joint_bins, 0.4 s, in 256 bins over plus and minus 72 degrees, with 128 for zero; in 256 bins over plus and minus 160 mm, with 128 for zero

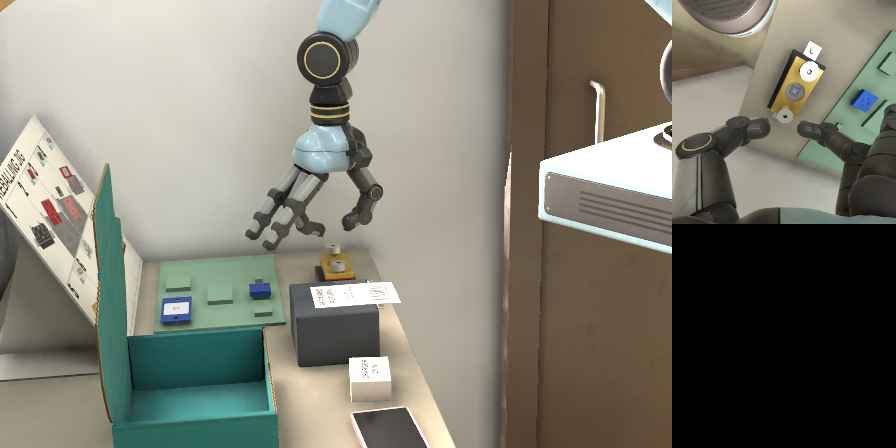R joints -20 35 8 119 -10 26 -42, 560 252 81, 0 0 -100, 21 98 0, 32, tips 0 -29 158, 30 125 157, 0 26 160, -30 125 157. Torso joints 586. Camera -704 1350 642, 72 -62 -31, -66 -75 -3

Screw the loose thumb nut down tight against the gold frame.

137 133 139 128 111 126 94 53 128 128 128 128 128 128 128 128 128 128 128 128 128
